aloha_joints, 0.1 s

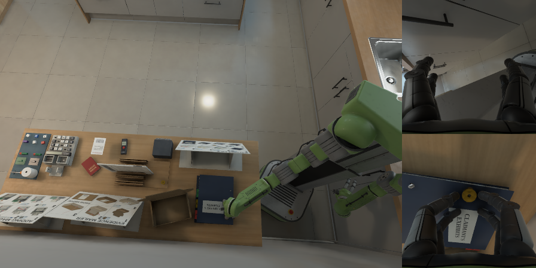R joints 26 -3 42 47 33 -104 -32, 465 -383 822, 0 0 -100, 78 63 0, 34, tips 18 -25 147, 18 25 147, -18 25 146, -18 -24 146. L joints -13 -35 8 66 41 -115 -136, -102 225 698, -81 13 -57, 57 -2 -82, 126, tips 19 74 147, 18 -74 146, -18 -74 147, -18 74 147. Torso joints 821. Base. Camera 596 -492 2199, -31 -20 -93, -54 84 0
[-0.228, -0.613, 0.142, 1.145, 0.721, -2.001, -2.367, 1.00, 0.019, 0.074, 0.147, 0.018, -0.074, 0.146, -0.018, -0.074, 0.147, -0.018, 0.074, 0.147, 0.451, -0.052, 0.735, 0.816, 0.572, -1.811, -0.565, 0.27, 0.018, -0.025, 0.147, 0.018, 0.025, 0.147, -0.018, 0.025, 0.146, -0.018, -0.024, 0.146, 0.821, 0.000, 0.000, 0.000]

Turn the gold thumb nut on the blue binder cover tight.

[-0.227, -0.613, 0.142, 1.145, 0.720, -2.001, -2.368, 1.00, 0.019, 0.074, 0.147, 0.018, -0.074, 0.146, -0.018, -0.074, 0.147, -0.018, 0.074, 0.147, 0.430, -0.032, 0.690, 0.851, 0.577, -1.823, -1.078, 0.26, 0.018, -0.025, 0.147, 0.018, 0.025, 0.147, -0.018, 0.025, 0.146, -0.018, -0.025, 0.146, 0.821, 0.000, 0.000, 0.000]
